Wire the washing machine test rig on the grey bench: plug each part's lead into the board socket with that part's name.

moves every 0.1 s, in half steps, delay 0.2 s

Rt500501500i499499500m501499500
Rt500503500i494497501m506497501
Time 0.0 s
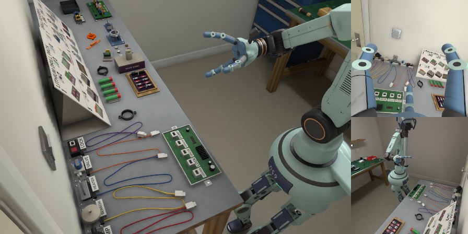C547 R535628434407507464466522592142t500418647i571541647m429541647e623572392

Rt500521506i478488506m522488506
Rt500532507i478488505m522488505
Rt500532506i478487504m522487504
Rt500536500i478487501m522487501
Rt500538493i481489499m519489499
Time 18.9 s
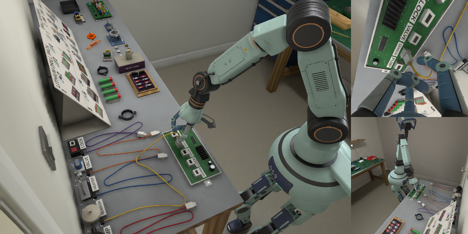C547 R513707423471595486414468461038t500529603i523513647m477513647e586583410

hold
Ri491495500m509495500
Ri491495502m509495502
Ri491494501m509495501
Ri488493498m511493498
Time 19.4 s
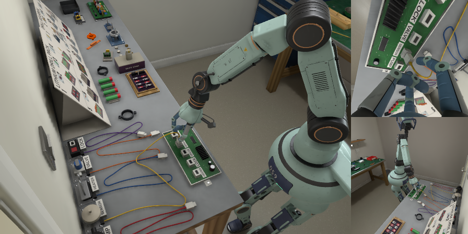C547 R513708423471595486414468461031t500529603i518511648m482510647e586583410

Ri490494497m510494497
hold
hold
hold
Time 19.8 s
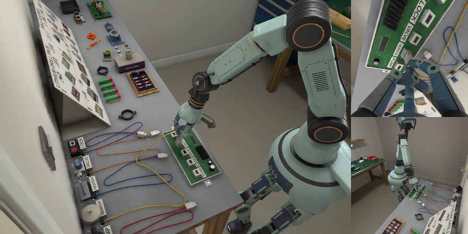C547 R513708423471595486414468461016t500529603i508504647m491504646e586583410

hold
Rt500500499
Rt500499498
hold
R500502500
R500510500t500500501
R500518500
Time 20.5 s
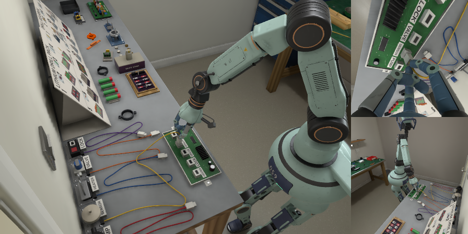C547 R513708423471595486414468461015t500528601i508504647m492504646e586583410

R500526500
R500530500t500500501i498499499
R500534500500500497500i497498499m504499499
R500536500i495497499m505498499
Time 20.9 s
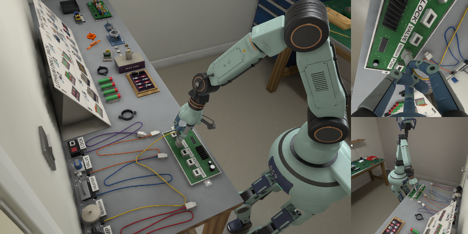C547 R513710423471595486414468461014t500528602i507504646m493504645e584584411

Rt500500499i493495500m507496500
R499536499t500500498i492494499m508494499
Ri492493499m508493499
Ri492492499m508492499
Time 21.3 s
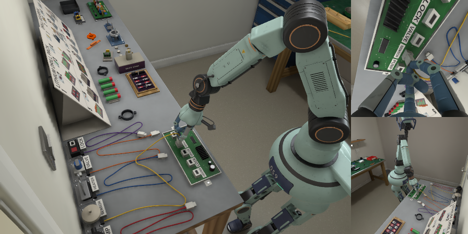C547 R513710423470594486414467461013t500528602i507505646m494505645e584584411

hold
R497536497
R497530497
R500522497
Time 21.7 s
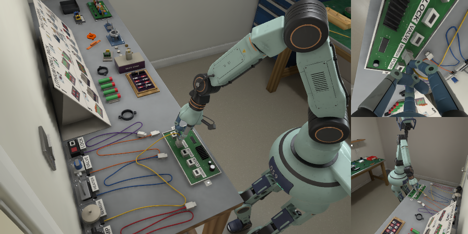C547 R513710423470594486414467461012t500528600i507504648m495503648e584584411

R500514497
R500510497t500500502i502503498m493505500
R500510500t500501500i506508500m492507500
R500508500t500500499i506510500m493508500
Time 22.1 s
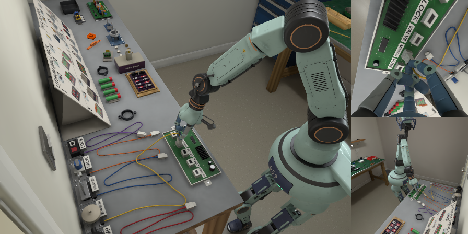C547 R513709423471595486414468461011t500528601i507502648m495502649e585584410

Rt500500499i500504497m493507499
Ri495500496m500502498
Rt500500501i494495498m505496498
Rt500500501i496495499m506494499
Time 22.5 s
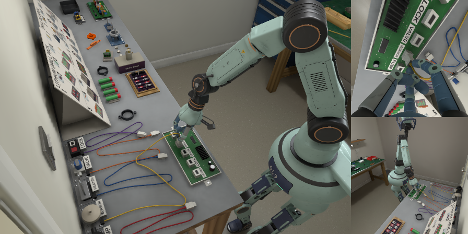C547 R513710423472595486414469461022t500528600i510509646m488509647e584584410

Rt500500502i505500501m497500501
Ri510504500m490503499
Ri510504500m490503499
Ri511506501m490505499
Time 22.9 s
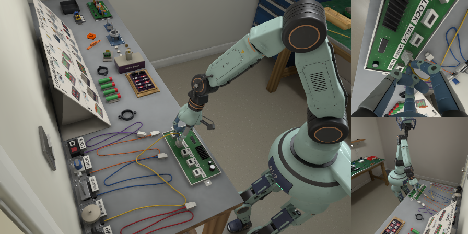C547 R513710423472595486414469461019t500528602i510507646m490507646e584584410

Rt500500499m492505501
Rt500500498m495504501
Ri502501500
hold
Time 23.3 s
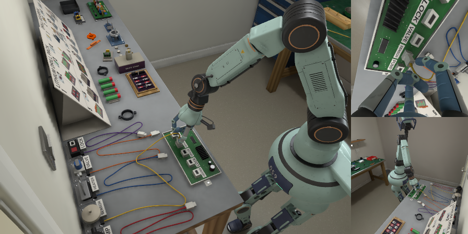C547 R513710423472595486414469461036t500528602i522513647m478512646e584584410

hold
Rt500500501
Rt500500502
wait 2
R501490499502502509500
R502476496505504517500
R503464479508506525500
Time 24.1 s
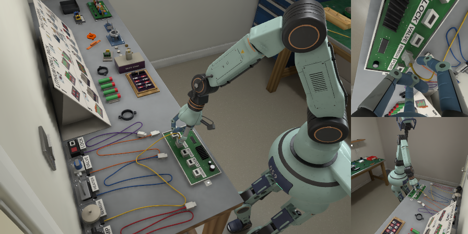C547 R513710423471595486414468461038t500528603i523513647m477513646e585583410

R503458455514506528500
R503468425521506524500
R501482408526506517500
R499490426519504510500
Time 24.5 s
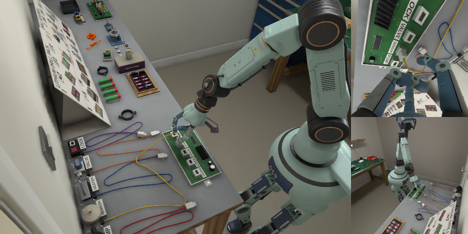C547 R513702416454589496419456461038t500528603i523513647m477513646e596578403

R499496453511502501500
R499500469509502495500e497500484
R495500470509502495500e508510488
R505504466507502496500e509514486
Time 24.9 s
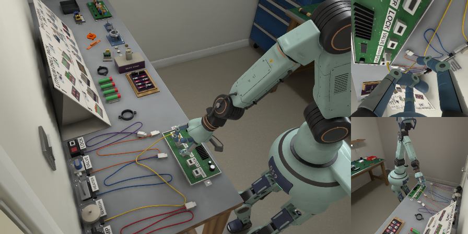C547 R513700403449586509420457457038t500528603i523513647m477513646e596576398

R505490466507504499500
R496500469509504498500
R491502457510506491500
R495498437514510480500
